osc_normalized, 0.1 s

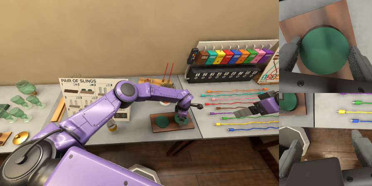R 504 -338 1118, 21 15 -97, 57 -82 0, 94. L 527 -133 869, -1 -26 -97, -100 4 0, 88. Base. Head 20 51. Camera 122 25 1536, 59 22 -78, 34 -94 0

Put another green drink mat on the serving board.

[0.000, 0.000, 0.000, 0.000, 0.000, 0.000, -1.00, 0.001, -0.002, -0.013, 0.000, 0.000, 0.000, -0.65, 0.000, 0.000, 0.000, 0.000, 0.000]
